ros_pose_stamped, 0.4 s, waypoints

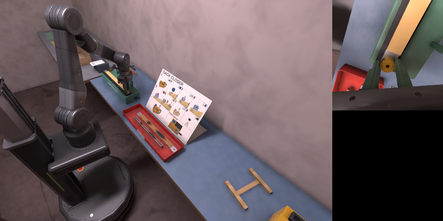R 418 201 117, 0 0 -100, 79 61 0, 26. Base. Camera 142 -732 787, 41 61 -68, 85 -52 4
pose: {position: {x: 0.4178, y: 0.2008, z: 0.1165}, orientation: {x: 0.441, y: 0.897, z: -0.002, w: 0.000}}
gripper: {position: 0.0258}
base: {forward: 0.0000, left: 0.0000, turn_left: 0.000}

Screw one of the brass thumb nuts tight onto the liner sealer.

pose: {position: {x: 0.4179, y: 0.2008, z: 0.1165}, orientation: {x: 0.789, y: 0.614, z: -0.002, w: -0.001}}
gripper: {position: 0.0001}
base: {forward: 0.0001, left: -0.0004, turn_left: 0.000}
